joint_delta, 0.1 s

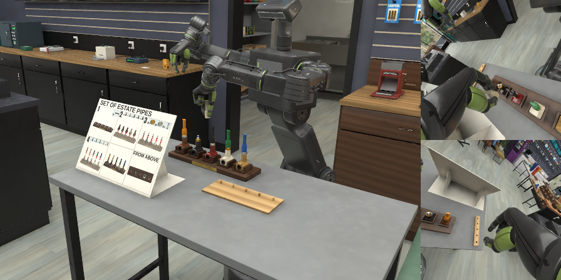R joints 110 72 -70 128 -92 96 -126, 382 -278 352, 0 0 -100, 100 0 0, 6, tips 15 32 124, 15 62 125, 7 44 74, -10 40 66, -21 39 59. L joints 92 32 -83 94 119 -71 -45, 433 22 232, 0 -1 -100, 26 97 -1, 12, tips 15 -33 124, 23 -59 125, 6 -61 125, -10 -43 56, -22 -42 51. Torso joints 471. Base. Camera 1250 1250 642, -53 -78 -34, -83 56 1

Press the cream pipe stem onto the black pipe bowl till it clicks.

R499501499501499498500499t500500500i500500500m500500500r500500500l500500500 L509442492489485543546488t500488497i500505499m500507498r500500500l500500500 T501 B500500500
